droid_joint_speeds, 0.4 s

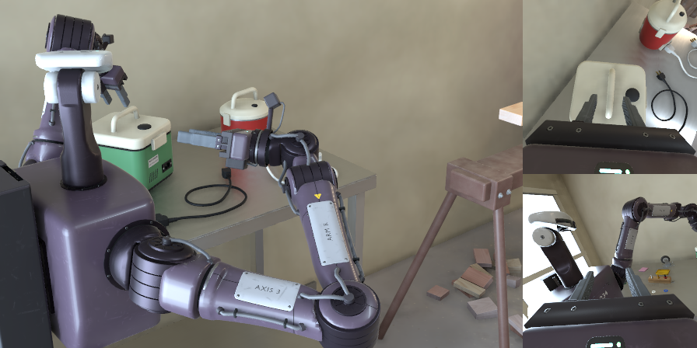R joints 78 58 -59 125 3 63 -48, 267 -10 392, -63 77 8, 72 62 -30, 58. L joints 155 17 115 82 40 35 1, 457 674 244, 46 25 -85, 48 -88 0, 46. Torso joints 617. Camera -458 -1214 929, 54 74 -40, 80 -60 -2

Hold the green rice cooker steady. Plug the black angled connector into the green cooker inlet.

[0.27, -0.28, -0.56, 0.00, -0.42, -0.69, -0.70, 0.50, 0.00, 0.00, 0.00, 0.00, 0.01, -0.01, -0.01, 0.58, 0.001]
